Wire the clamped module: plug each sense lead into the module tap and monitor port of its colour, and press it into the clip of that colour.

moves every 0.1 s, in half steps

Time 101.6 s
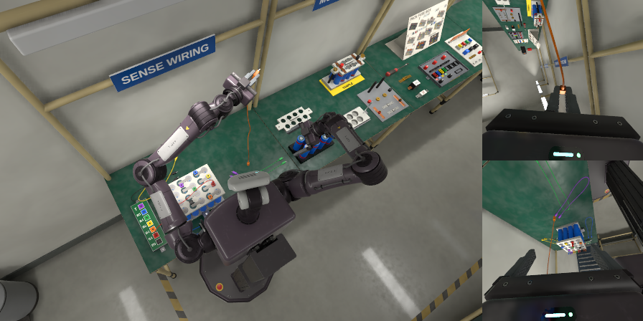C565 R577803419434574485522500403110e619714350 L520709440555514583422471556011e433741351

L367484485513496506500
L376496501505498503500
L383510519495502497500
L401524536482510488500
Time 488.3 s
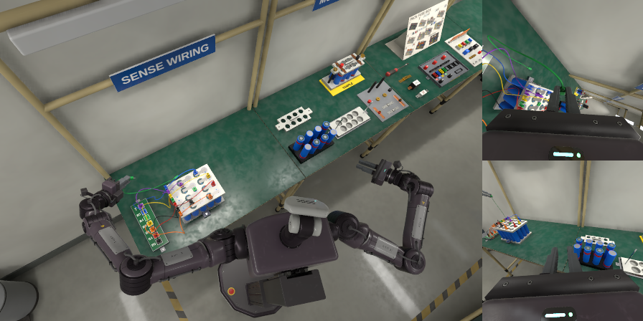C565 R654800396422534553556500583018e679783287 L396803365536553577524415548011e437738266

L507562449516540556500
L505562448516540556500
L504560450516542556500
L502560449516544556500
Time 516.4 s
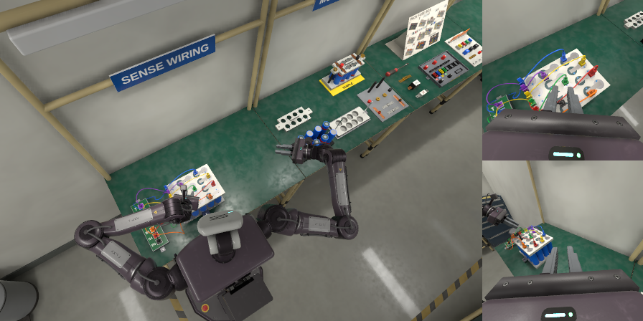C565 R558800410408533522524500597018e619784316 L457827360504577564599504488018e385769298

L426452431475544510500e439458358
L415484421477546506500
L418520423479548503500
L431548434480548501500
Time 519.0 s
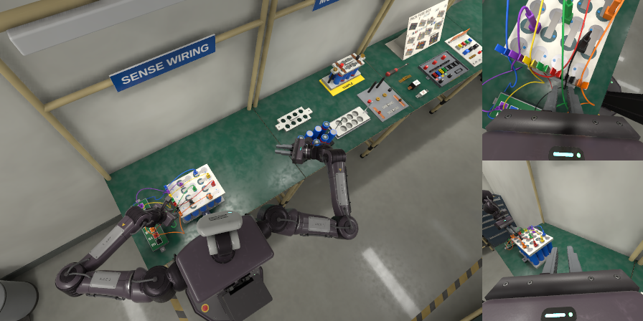C565 R558800410408534522524500597018e619783316 L439855344527590534579500438018e375777263

hold
L499500497500500500497
hold
L499500497500500500497
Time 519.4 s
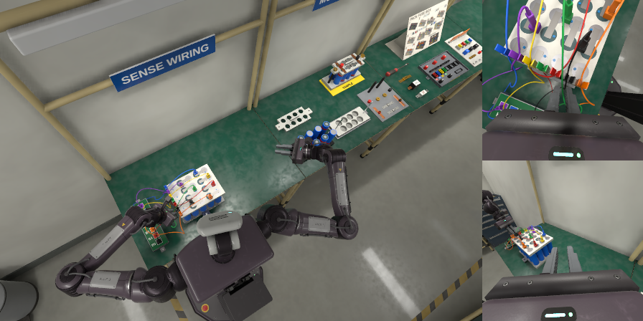C565 R558800410408534522524500597018e619783316 L439855344527590534579500438006e375777263

hold
L499498497500500500497
hold
hold
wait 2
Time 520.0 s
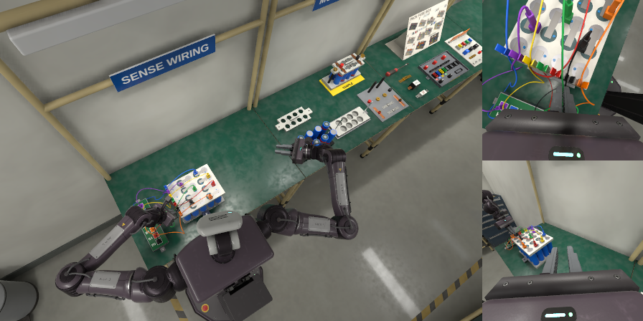C565 R558800410408534522524500597018e619783316 L439855344527590534579500438002e375777263

L499500497501500498509
L499498497500502500500
L497484498497508505500
L491468499492514509509
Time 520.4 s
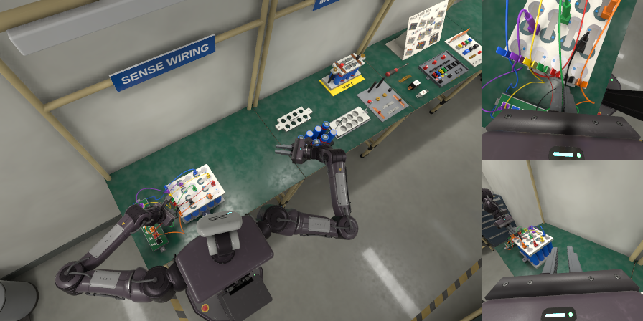C565 R558800410408534522524500597018e619783316 L438853344526591531576500435003e375777264

L481464507492522509500
L474470519493528507500
L464480529495528504500
L464492534497528501500
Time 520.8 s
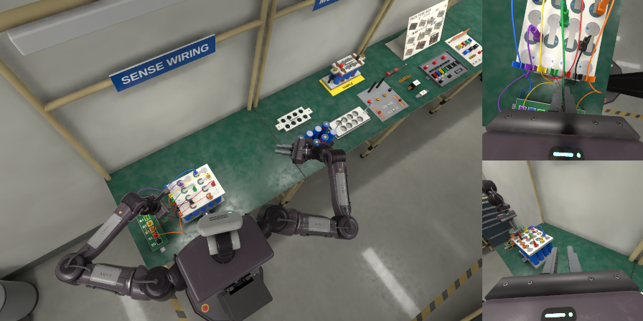C565 R558800410408534522524500597018e619783316 L432847350528594521562500421003e376773271

L471508526500520500500
L481518514502512501500
L491514503
hold
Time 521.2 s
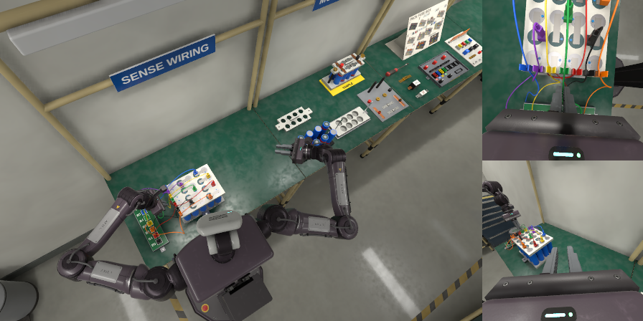C565 R558800410408534522524500597018e619784316 L429850353529594519555500416003e376773274

L499500497500500500500
hold
L499502497
L501514498504500493500
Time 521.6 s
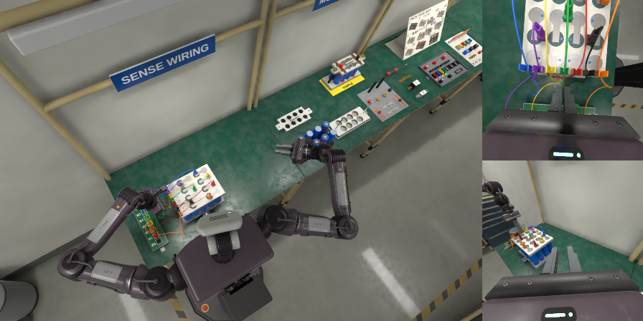C565 R558800410408534522524500597018e619783316 L429851353530593519555500416003e376773274

L503526499509500487500
L504534500511498483500
L504534500512498482500
L506530502513500480500
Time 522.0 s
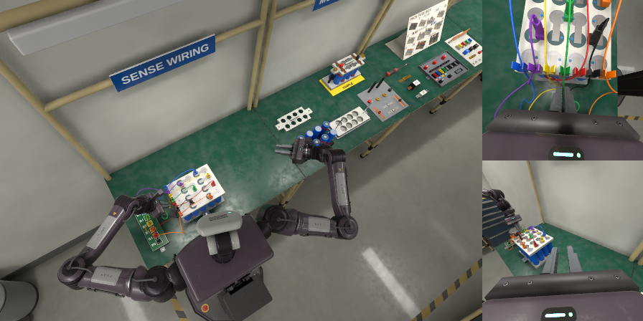C565 R558800410408534522524500597018e619784316 L430858353541587527555499417003e376778268

L506528502514500483500
L509518497509500489500
L510508488504500493500
L509502489
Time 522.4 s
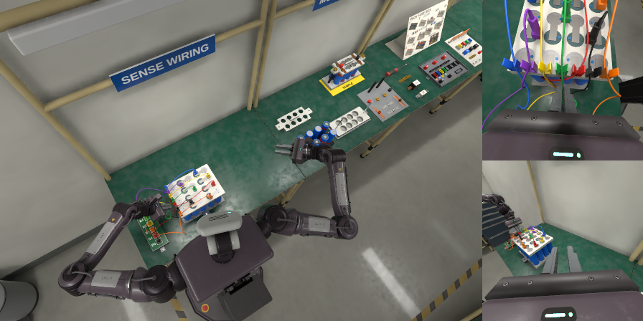C565 R558800410408534522524500597018e619783316 L432861353548582531555500417003e376781264

hold
hold
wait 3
L498498496
hold
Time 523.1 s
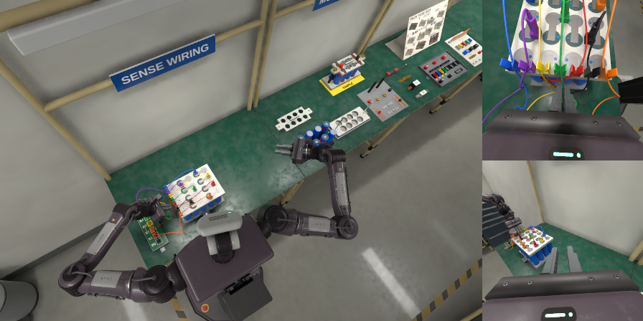C565 R558800410408534522524500597018e619783316 L432862353548582531555500417003e376781263

hold
hold
L499500497500500500513
hold
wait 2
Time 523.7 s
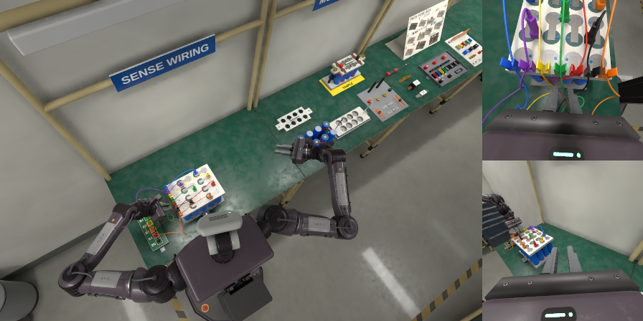C565 R558800410408534522524500597018e619783316 L432862353548582531555500417016e376781263

hold
hold
L495486497
L487458491500498500500
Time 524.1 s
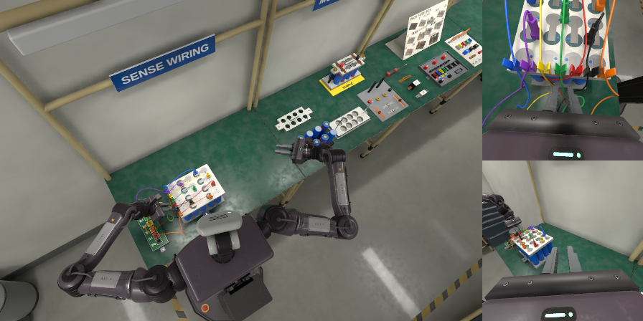C565 R558800410408534522524500597018e619783316 L431859352548582531555499417016e376781263

L482434488494490501503e495468482
L484418487486478503500e495462490
L492428495477464502500e496468509
L502458504467452503500e499484538
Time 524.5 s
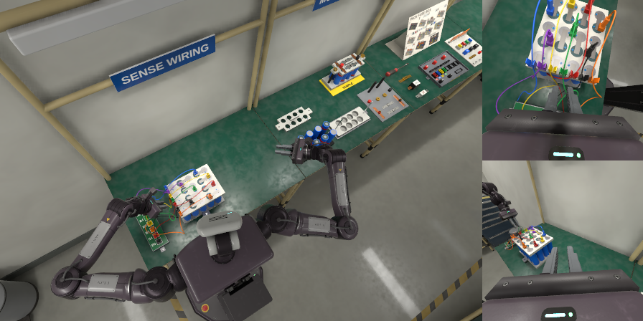C565 R558800410408533522524500597018e619784316 L428844351540587530572491431017e375773260

L511484509463444505503e503492566
L514492511462440504500
L514492511463438505500
L515490510467436507500e516470582
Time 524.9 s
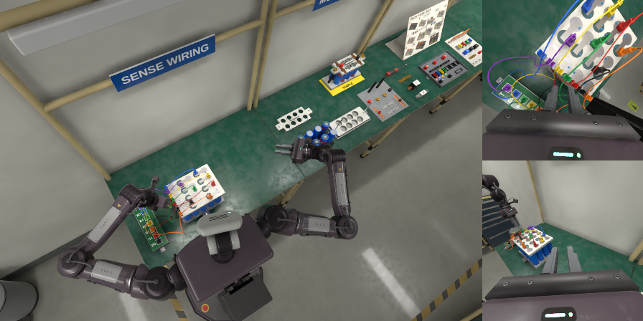C565 R558800410409534522524500597018e619784316 L432842354526595519594480474019e376772275

Re500494500 L516490508472434510500e522448581
L514490511475434513500e531434582
L512492510477436514500e537432579
L512490508480440513500e544430571
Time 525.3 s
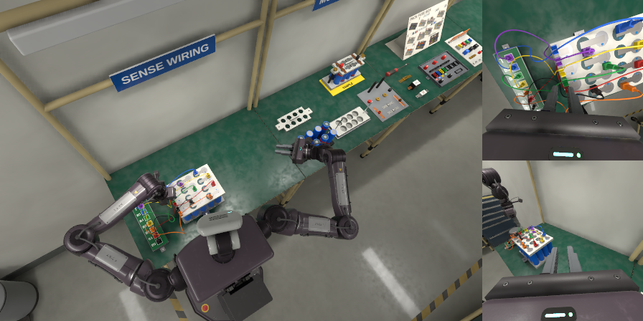C565 R558800410408534522524500597018e619783316 L435841357509599509596489524019e382759292

L510492507482446512500e545436560
L508492505486456510500e542444546
L506498502490466508500e535458534
L503510499494478506500
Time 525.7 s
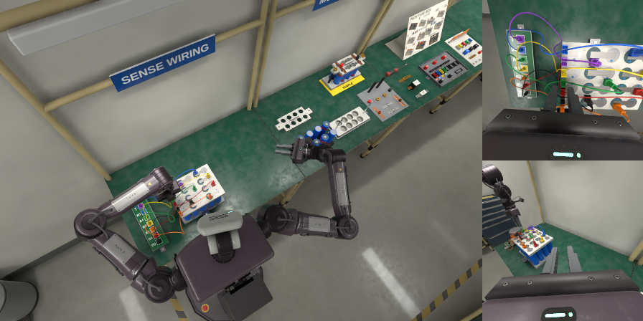C565 R558800410408534522524500597018e619783316 L436840358501600501586499551019e391747303

L501514498496490502500e515492517
L499508497500496500500
hold
hold
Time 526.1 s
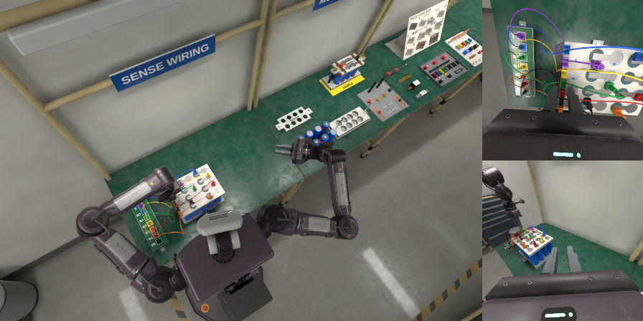C565 R558800410408534522524500597018e619783316 L437842358500600500583500555019e393746304

hold
L501516498
L503534499
L503540499
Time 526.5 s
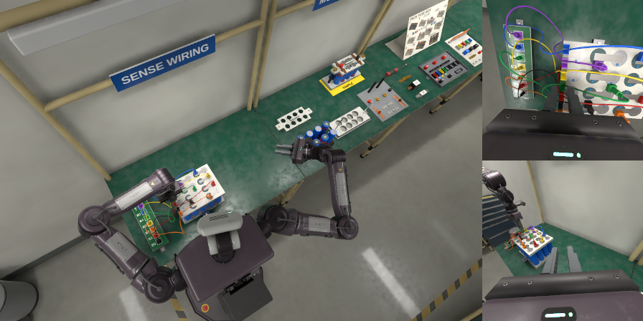C565 R558800410408534522524500597018e619783316 L437847358500600500583500555019e393748306

L499536497
L499532497
L499528497
L499516497500500500500
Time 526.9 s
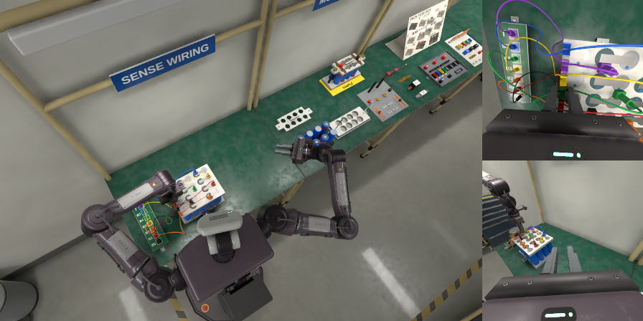C565 R558800410408534522524500597018e619783316 L437853358500600500583500555019e393752308

L499504497
L499500497500500500497
hold
L500498496500500500496
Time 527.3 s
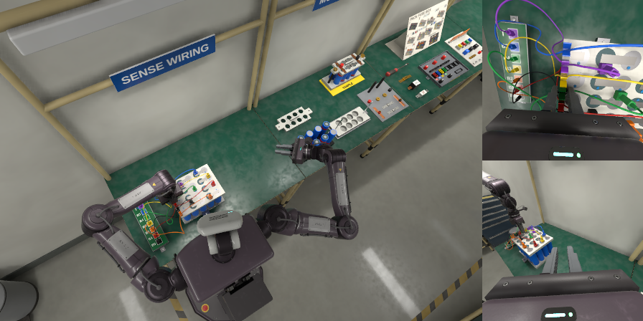C565 R558800410408534522524500597018e619783316 L437854358500600500583500555019e393752308

L500498496500500500509
hold
hold
L502496494
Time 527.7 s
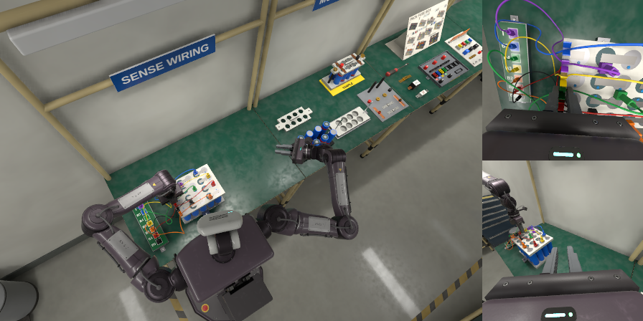C565 R558800410408534522524500597018e619783316 L437854358500600500583500555015e393752308

L504492491
L503484492
L500476496
L498468499
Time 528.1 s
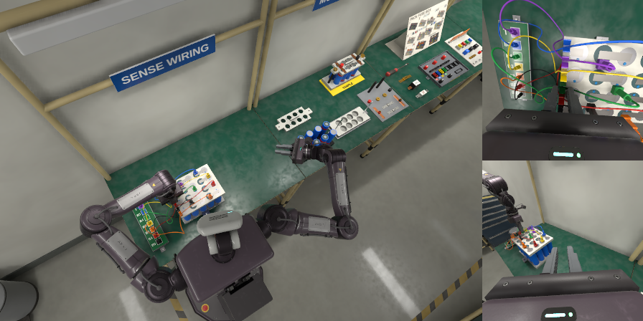C565 R558800410408534522524500597018e619783316 L438850357500600500583500555018e393751307

L497462501
L496460502
L496466502
L497480501
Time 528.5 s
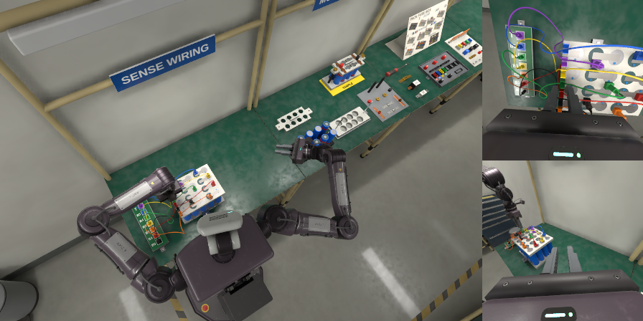C565 R558800410408534522524500597018e619783316 L437842358500600500583500555018e393747305

L498492499
hold
hold
hold
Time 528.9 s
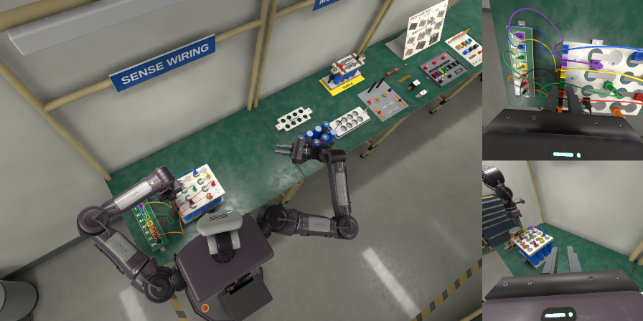C565 R558800410408534522524500597018e619783316 L437842358500600500583500555018e393746305

hold
hold
L497474493502498497540
L492452487508492491540e478480460
L482466476518480483540
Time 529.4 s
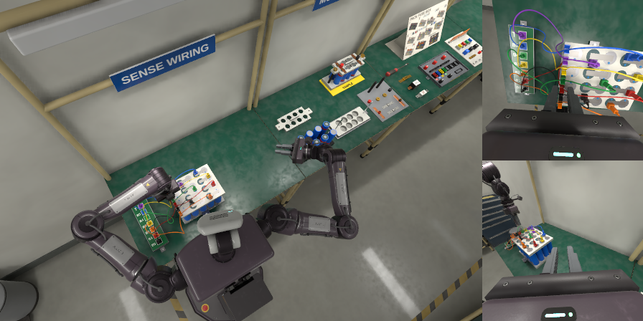C565 R558800410408533522524500597018e619783316 L436836357504600504581494559024e391744301

L473494468528470475540
L466512461534464470540e431544356
L462514459536460466531e446556334
L463512457537458465500e469568320
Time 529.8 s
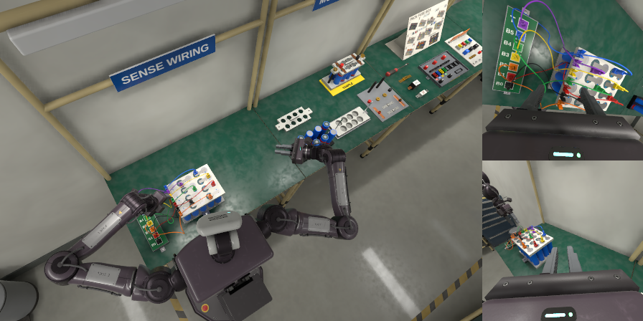C565 R557800410408534522524500597018e619783316 L429838349522592533556461573077e377753270

L462512456536456463500
L456514450529456459500
L448516440520456451500
L442518434513456447500
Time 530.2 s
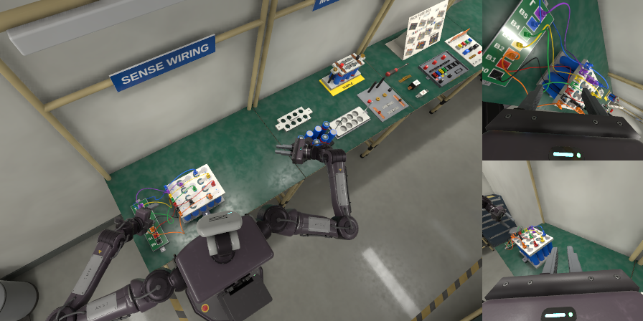C565 R558800410408533522524500597018e619783316 L419841338534574558513435575077e381767230

L439520432508456443500
L437522428499458442500
L436524425489458443500e553512437
L439526425479462448500e536510459
